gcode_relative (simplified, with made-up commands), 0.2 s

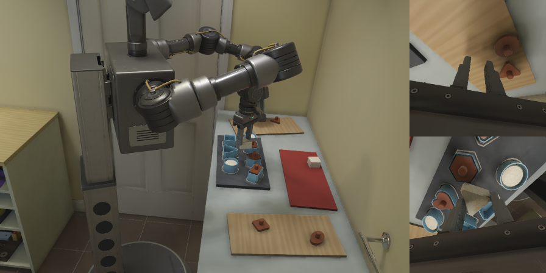R 450 -53 981, 1 0 -100, -88 -47 0, 44. L 684 257 936, 12 -18 -98, 84 55 0, 25. Base. Camera -113 -1131 1647, 30 82 -48, 95 -32 5

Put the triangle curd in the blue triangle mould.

T1 G91 G1 X-23.7 Y25.6 Z-6.6 A0.1 B-0.1 C5.8 S43.9
T2 G91 G1 X19.5 Y24.8 Z-3.3 A-1.5 B-0.8 C4.6 S25.1
